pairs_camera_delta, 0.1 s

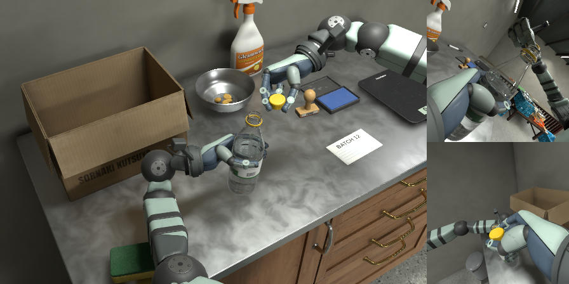R 116 -66 828, -16 93 -33, -98 -10 17, 9, tips 13 23 104, 13 52 105, 5 38 53, -8 36 47. L 89 28 892, 90 27 -34, -43 63 -64, 35, tips 13 -17 103, 17 -68 104, 3 -62 104, -11 -65 101. Camera 806, -2 -72 -69

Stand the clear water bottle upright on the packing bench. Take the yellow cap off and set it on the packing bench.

R: position x=+15 y=+14 z=+24 rotation rx=+3.1 ry=+9.3 rz=+6.8 grip=-9 thumb thumb_x=+0 thumb_y=+14 thumb_z=-4 index index_x=+3 index_y=-15 index_z=-5 middle middle_x=+0 middle_y=+0 middle_z=+1 ring ring_x=+0 ring_y=+0 ring_z=+0 | L: position x=-2 y=+2 z=-1 rotation rx=-0.2 ry=-4.3 rz=-4.8 grip=-15 thumb thumb_x=+4 thumb_y=-35 thumb_z=-13 index index_x=+0 index_y=+19 index_z=-2 middle middle_x=+1 middle_y=+11 middle_z=-4 ring ring_x=+1 ring_y=+7 ring_z=-1
